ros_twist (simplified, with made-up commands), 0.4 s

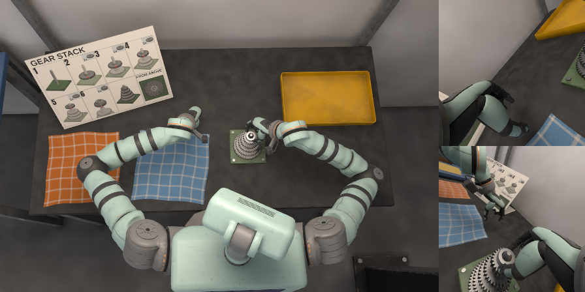R 427 -79 139, -17 29 -94, 87 50 0, 20, tips 13 17 105, 14 62 106, 6 38 53. L 503 102 71, -3 -9 -100, -97 26 0, 29, tips 13 -10 105, 13 -68 105, 5 -36 62. Base. Camera 43 64 1399, 27 -3 -96, -3 -100 2

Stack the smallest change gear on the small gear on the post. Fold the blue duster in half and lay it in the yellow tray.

right_twist: {linear: {x: -0.001, y: 0.000, z: -0.020}, angular: {x: 0.00, y: 0.00, z: 0.00}}
right_gripper: {position: 0.005}
right_thumb: {thumb_x: 0.000, thumb_y: 0.000, thumb_z: 0.000}
right_index: {index_x: 0.000, index_y: 0.000, index_z: 0.000}
right_middle: {middle_x: 0.000, middle_y: 0.000, middle_z: 0.000}
left_twist: {linear: {x: 0.001, y: 0.001, z: 0.001}, angular: {x: 0.00, y: 0.00, z: 0.00}}
left_gripper: {position: 0.029}
left_thumb: {thumb_x: 0.000, thumb_y: 0.000, thumb_z: 0.000}
left_index: {index_x: 0.000, index_y: 0.000, index_z: 0.000}
left_middle: {middle_x: 0.000, middle_y: 0.000, middle_z: 0.000}
cmd_vel: {linear: {x: 0.000, y: 0.000}, angular: {z: 0.000}}
